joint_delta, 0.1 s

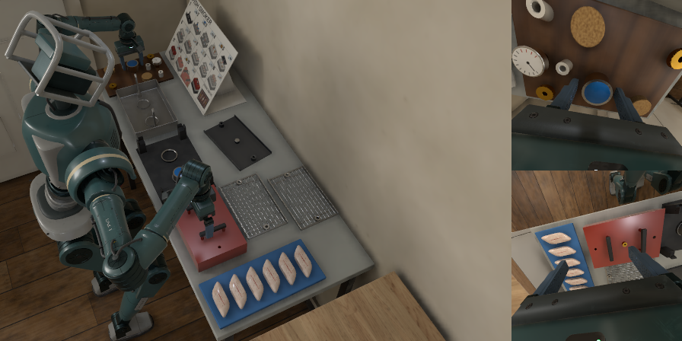R joints 51 102 -35 134 -73 96 -144, 270 -375 1030, 0 0 -100, 0 100 0, 110. L joints 63 85 -80 80 90 -73 -95, 373 586 838, -1 1 -100, -100 0 1, 66. Torso joints 378. Base. Camera -24 -1195 2319, 31 55 -78, 89 -46 3

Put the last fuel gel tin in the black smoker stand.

L501500501500500498500480 B500500500
